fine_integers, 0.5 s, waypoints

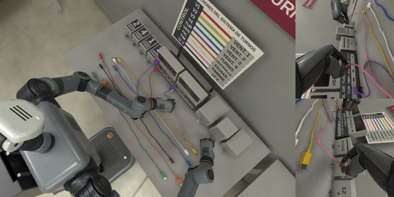R 612 -384 905, 63 -12 -77, 44 87 23, 0, tips 13 36 123, 24 55 125, 6 45 63, -14 43 57. L 584 -82 922, 69 14 -71, -42 88 -23, 0, tips 13 -37 122, 24 -56 124, 6 -45 63, -14 -43 57. Base. Camera 289 -247 1982, 18 24 -95, 80 -60 0
61173,-38417,90523,6648,23519,739,0,1344,3590,12259,2424,5548,12465,560,4489,6344,-1357,4297,5655,58413,-8209,92187,-6305,22800,-609,0,1291,-3657,12242,2428,-5581,12449,560,-4511,6346,-1357,-4301,5652,0,0,0

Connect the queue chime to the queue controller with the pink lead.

63588,-37946,90020,4854,23169,1508,0,1955,4385,12063,2325,4660,12075,560,4497,6346,-1348,4306,5657,63552,-11710,90159,-4467,23291,-1508,26,1980,-5450,11600,2235,-3664,11566,560,-4513,6338,-1349,-4309,5653,6,0,-3
